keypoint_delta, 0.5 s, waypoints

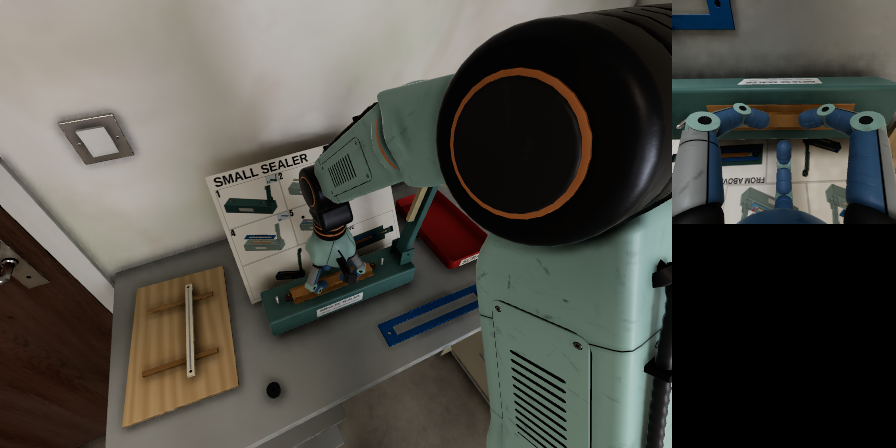R -10 547 383, 1 100 0, -99 1 12, 36, tips 0 -26 133, 23 13 133, -22 13 133. Base. Camera 635, 0 71 71, 100 0 0

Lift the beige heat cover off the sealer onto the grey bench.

R500525499500500501501500502t500500500i500500499m500500500 B500500500
